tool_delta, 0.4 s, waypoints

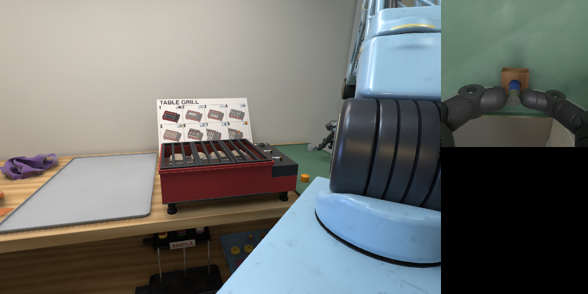R 504 326 896, 0 100 0, -20 0 98, 13, tips 0 -20 158, 30 121 160, 0 16 160, -30 125 157. Base. Camera 372, 0 30 95, 100 0 0

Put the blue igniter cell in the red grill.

R500500500500500500487t500503498i500499501m500493496r500496504
